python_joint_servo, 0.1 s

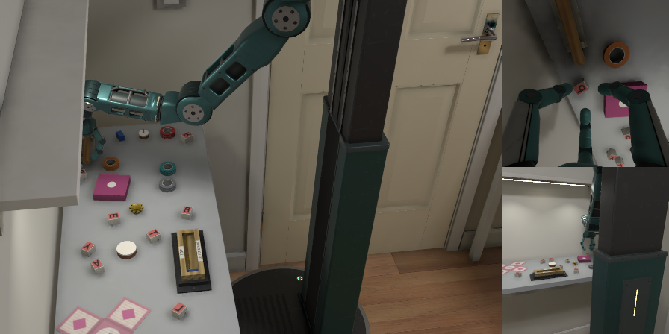R joints 14 32 66 -22 -64 -144, 589 -168 71, 0 0 -100, -69 72 0, 47, tips 0 -32 152, 28 16 152, -28 16 152. Torso joints 738. Base. Camera 422 1397 1258, -15 -77 -62, -99 17 3
arm.servo_j([0.249, 0.556, 1.149, -0.389, -1.114, -2.518])
arm.gripper.move(0.047)
arm.move_thumb(0.000, -0.032, 0.152)
arm.move_index(0.028, 0.016, 0.152)
arm.move_middle(-0.028, 0.016, 0.152)
torso.move(0.738)
base.move(0.000, 0.000, 0.000)

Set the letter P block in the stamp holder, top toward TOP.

arm.servo_j([0.249, 0.557, 1.117, -0.395, -1.085, -2.505])
arm.gripper.move(0.048)
arm.move_thumb(0.000, -0.032, 0.153)
